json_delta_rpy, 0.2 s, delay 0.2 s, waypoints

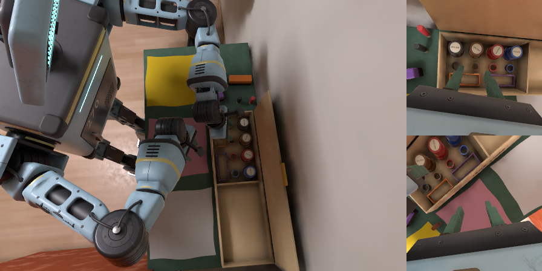R 406 -63 153, 25 -4 -97, -14 -99 0, 50. L 526 50 125, 43 6 -90, 15 -99 0, 47. Base. Camera 491 -236 1039, -6 26 -96, 97 23 0

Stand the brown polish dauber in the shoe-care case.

{"right": {"position": {"x": 0.9, "y": 0.0, "z": -0.8}, "rotation": {"roll": 0.0, "pitch": 0.1, "yaw": -0.1}}, "left": {"position": {"x": -81.3, "y": 44.3, "z": -6.2}, "rotation": {"roll": -0.3, "pitch": 0.5, "yaw": -12.4}}, "base": {"forward": 0.2, "left": 0.5, "turn_left": 0.0}}
